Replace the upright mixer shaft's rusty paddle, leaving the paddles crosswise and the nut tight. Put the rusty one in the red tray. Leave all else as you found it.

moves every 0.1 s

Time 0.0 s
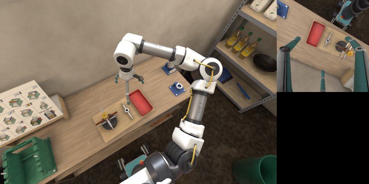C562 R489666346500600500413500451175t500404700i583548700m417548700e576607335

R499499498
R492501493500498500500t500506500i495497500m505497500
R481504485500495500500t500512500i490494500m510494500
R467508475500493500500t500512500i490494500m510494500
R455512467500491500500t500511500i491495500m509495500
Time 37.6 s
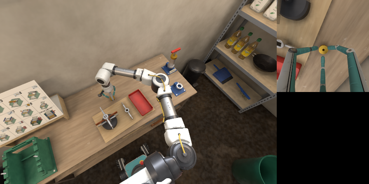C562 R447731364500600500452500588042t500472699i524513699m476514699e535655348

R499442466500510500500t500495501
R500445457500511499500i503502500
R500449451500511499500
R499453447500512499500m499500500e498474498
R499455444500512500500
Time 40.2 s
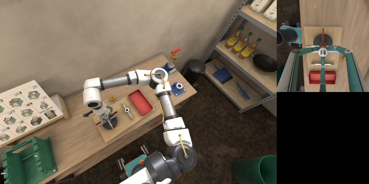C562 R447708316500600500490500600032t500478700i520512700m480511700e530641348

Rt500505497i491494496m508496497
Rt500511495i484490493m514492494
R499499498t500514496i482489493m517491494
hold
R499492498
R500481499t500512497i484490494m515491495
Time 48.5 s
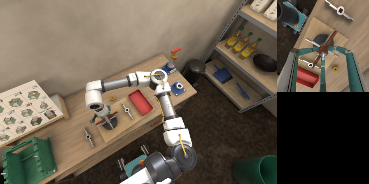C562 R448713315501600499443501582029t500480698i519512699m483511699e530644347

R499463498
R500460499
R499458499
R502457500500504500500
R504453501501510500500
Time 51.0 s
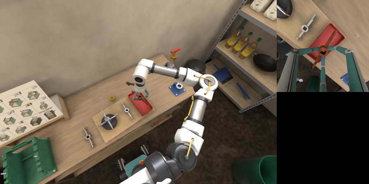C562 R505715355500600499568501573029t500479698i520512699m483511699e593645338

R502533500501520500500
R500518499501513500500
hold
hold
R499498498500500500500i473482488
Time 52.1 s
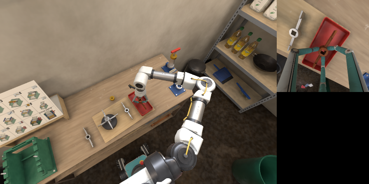C562 R506732355500600500583500556029t500479698i520511699m483511699e593650339

R499520498
R500515498
R500508498
R500503498
hold
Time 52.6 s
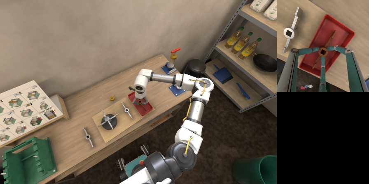C562 R506738355500600500583500556029t500479698i520511699m483511699e592652339

Rm524484490
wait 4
R499497499
hold
hold
R499498498t500510498i486491495m513492496
R499497498500501500500t500501500i500500501m500500501
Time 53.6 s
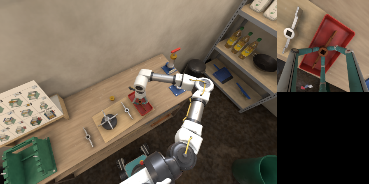C562 R506738355500600500583500556030t500479699i520511699m483510699e592652339

R500491498t500499500i501500500m499500500
R500483499t500499499i501501499m499501499
R499474498500505500500t500498499i501501499m499501499
R497470497500511500500t500498500i502501500m498501500
R493470494500517500500t500492500i507504500m492505500
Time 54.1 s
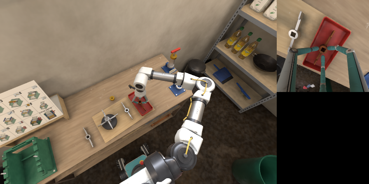C562 R506731355500600500586501552036t500476698i522513699m480512699e593650339

R488474491500520500500t500493501i506503500m492504500
R483480488500522499500t500495501i504502500m494503500e488490506
R479485486500523499500
R476491484500523499500t500499500
R475495483500523500500
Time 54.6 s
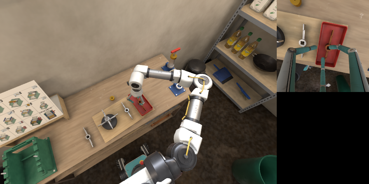C562 R500723351500600500597500526051t500468700i528516699m472516699e587647342

R475499482500523500500
R475501483500523500500
R475503483500523500500
R475504483500523500500
R476505483500523500500
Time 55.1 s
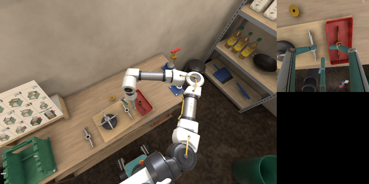C562 R489724344500600500599500489051t500468699i528516699m472516699e577647345

R476506483500523500500
R477507484500523500500
R479507485501522500500e480501505
R485505489501516500500e487500503
Re495499501
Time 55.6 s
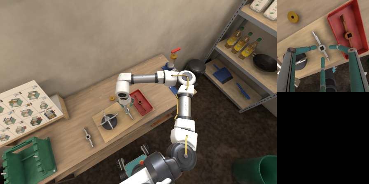C562 R480727338500600500591500459051t500468699i528516699m472516699e567648348

hold
hold
hold
R500508499
R500517499
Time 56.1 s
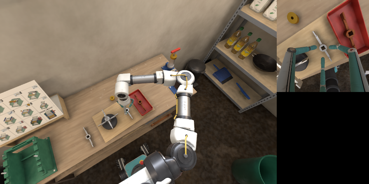C562 R479728338500600500590500457051t500468699i528516699m472516699e567648348

R501523499
R500523499
R500519499
R500515498t500502500i498499500m502499500
R500509499t500508500i493496500m507496500
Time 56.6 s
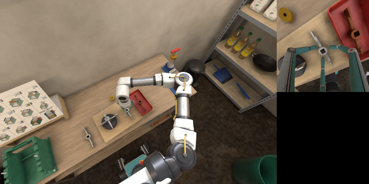C562 R479737338500600500590500457051t500468699i528516699m472516699e566652348

R500504499t500511500i490494500m510494500
Rt500511500i490494500m510494500
Rt500501500i499499500m501499500
Rt500507497i490494496m509495496
Rt500515494i480489492m519489492
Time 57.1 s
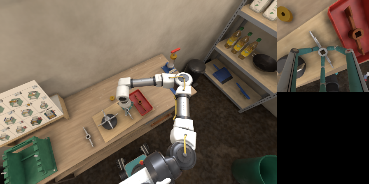C562 R479739338500600500590500457031t500478699i519511699m481511699e566653348

Rt500520493i475486490m525486490
hold
R499493498500499500500i476485490
R499483498500496500500
R498472498500491500500
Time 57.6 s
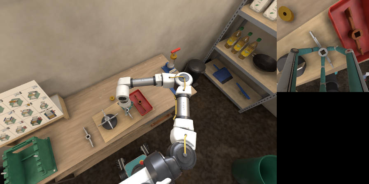C562 R479736338500600500591500459029t500479698i519512699m482511699e566652348

R497466497500485500500
R495464496500480500500
R493465494500477500500
R491466493500476500500e494484501
R489467491500476500500e492484501
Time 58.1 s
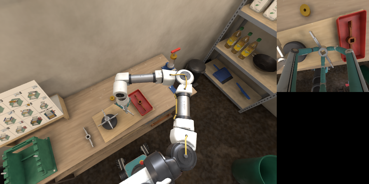C562 R477722336500600500599500487029t500479698i519511699m482511699e565646348

R487468490500476500500
R485469489500477500500
R484470488500477500500
R483472487500476500500
R482472486500476500500
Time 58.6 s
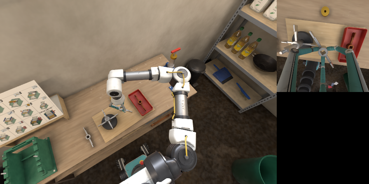C562 R471710332500600500598500522029t500479698i519511699m482511699e558640349

R480474485500476500500
R480475485500477500500
R478476484500477500500
R478477484500476500500
R478478483500476500500t500517495i476484490
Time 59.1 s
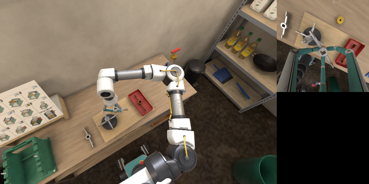C562 R463701326500600500584500554029t500479698i519511699m482511699e548636349

R477479483500476501500e478491498
R477480482500477500500e476490497
R476481482500477500500e474490496
R475482482500477500500
R475487482500476501500
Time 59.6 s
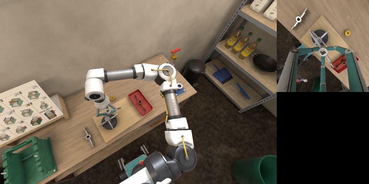C562 R454694320500600500564500577029t500479698i519511699m482511699e537632347

R477492483500476501500
R482496486500480500500
R489498491
hold
hold
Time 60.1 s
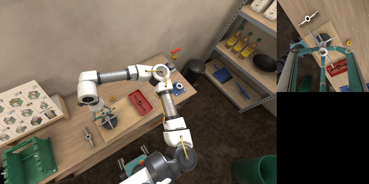C562 R447693315500600500543500590029t500479698i519511699m482511699e529632346

hold
R500507499
R501517499500502500500
R501525499
R500528499500502500500
R500528498
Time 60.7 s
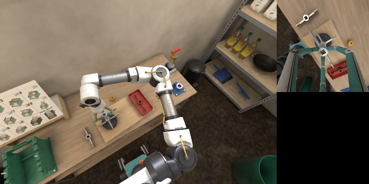C562 R448700315500600499545500589029t500479698i519511699m482511698e530636347

R500528499
R500528498
R500528499
R500523498
R500517498
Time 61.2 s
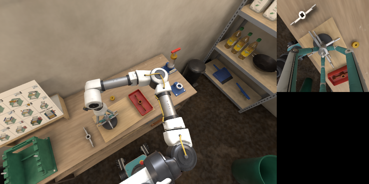C562 R448712315500600499545500589029t500479698i519511699m482511698e530642348

R500509498
hold
hold
hold
R500501499500501500500t500509498i487492496m512493496
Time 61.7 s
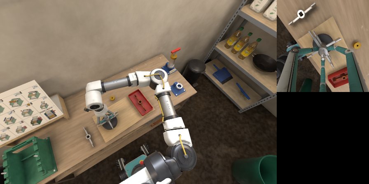C562 R448715315500600500545500589030t500479698i519511699m482511698e530644348

R499499499t500501500i500500501m500500501
R499493499t500499500i501500500m499500500
R499484499t500499500i501501500m499501500
R500469499501499500500t500498499i501501499m499501499e503482499
R499457498501500500500t500498500i502501500m498501500
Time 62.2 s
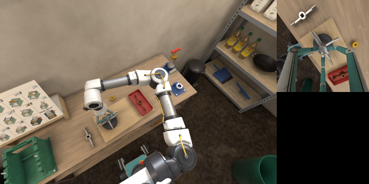C562 R448709315500600500546500589035t500476698i521512699m480512699e530641347

R495456495500503500500t500493500i506504500m493504500
R488463489500507500500t500493501m493504501
R478478481500510500500i505503501
R467491473500511500500i502501500m497501500
R459507466500512500500t500499500
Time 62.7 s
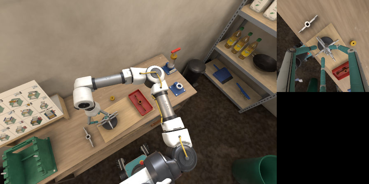C562 R440698309500600500555500583051t500469699i528516699m472516699e522633345

R454518463500512500500m499500500
R454527463500512500500
R456533464500512500500
R459538466500512500500
R461541468501512501500
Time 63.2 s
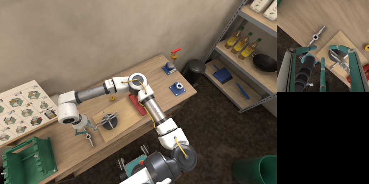C562 R422711295501600499569500572051t500468699i528516699m472516699e502638336

R466545471501512501500
R471546475501511501500
R479543482500511501500
R487535489500511501500
R494523494500508501500
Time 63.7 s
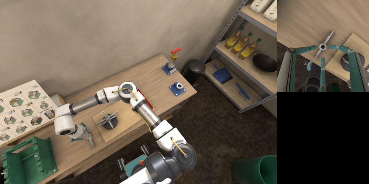C562 R412728287500600500580500560051t500468699i528516699m472516699e490647329

hold
hold
hold
hold
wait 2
R500508500
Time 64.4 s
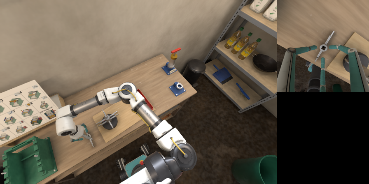C562 R412730286500600500581500558051t500468699i528516699m472516699e490649329

R500517501e498507499
R500522501
R500522500
R500518499
R500514498t500502500i498499500m502499500
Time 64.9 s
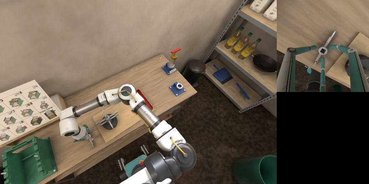C562 R412739287500600500581500558051t500468699i528516699m472516699e489652329

R500508498t500507500i493496500m507496500
R500505499t500511500i490494500m510494500
R500502499t500511500i490494500m510494500
Rt500499500i499500500m501499500
Rt500503498i493496497m506496497
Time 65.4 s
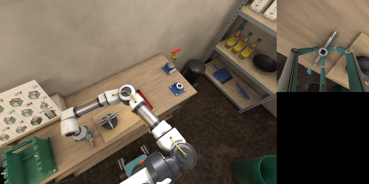C562 R412740287500600500581500558033t500477700i520512700m480512700e489654329

Rt500511496i485491494m515491494
Rt500517494i477487491m523487491
hold
R500493499t500511497i484491495m515492495
R500483499
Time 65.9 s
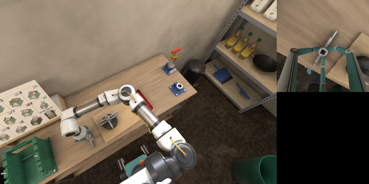C562 R412740287500600500581500558030t500479698i519511699m481510699e489654329

R502469501
R505456503t500512496i481489493m518490493
R511447507t500515496i479487492m521489492
R518444513t500517495i476486490m523487491
R524444517
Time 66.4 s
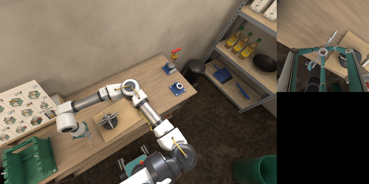C562 R416721290499600500581500558030t500479698i519511699m482510699e494644332

R529447521t500516495
R533451524500501499500m523488491
R536454526
R539458529
R541461530
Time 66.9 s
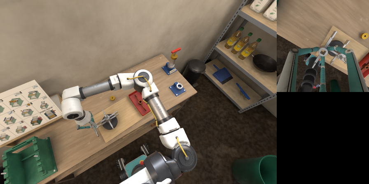C562 R430702301500600500582500557030t500479698i519511698m482510699e509634339

R542465531
R541469531
R538476528
R531486522
R521493515500501499500
